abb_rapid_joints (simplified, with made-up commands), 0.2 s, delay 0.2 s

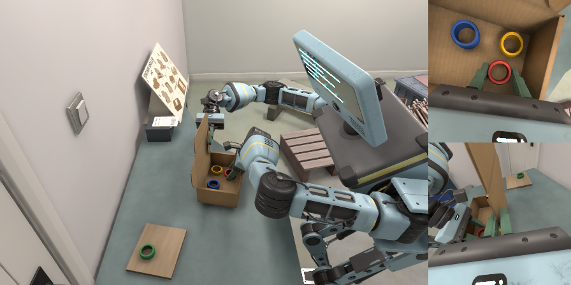R joints 107 52 -67 86 -39 59 -65, 598 -167 147, 10 95 -31, 99 -11 -2, 6. L joints 132 -3 -100 92 -110 78 -91, 512 -119 22, 45 -8 -89, -19 -98 0, 46. Torso joints 305. Base. Camera 553 731 864, 2 -78 -63, -100 0 -2
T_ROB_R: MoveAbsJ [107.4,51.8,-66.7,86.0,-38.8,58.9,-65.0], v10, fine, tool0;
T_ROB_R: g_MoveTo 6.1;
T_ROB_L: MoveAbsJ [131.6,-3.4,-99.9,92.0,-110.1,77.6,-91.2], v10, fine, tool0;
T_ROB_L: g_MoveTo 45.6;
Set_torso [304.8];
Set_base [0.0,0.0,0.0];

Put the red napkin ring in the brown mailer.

T_ROB_R: MoveAbsJ [107.3,51.8,-66.6,86.0,-38.6,58.9,-65.2], v10, fine, tool0;
T_ROB_R: g_MoveTo 4.2;
T_ROB_L: MoveAbsJ [132.0,-3.4,-99.6,92.2,-109.8,78.0,-91.1], v10, fine, tool0;
T_ROB_L: g_MoveTo 56.7;
Set_base [0.0,-0.1,0.0];
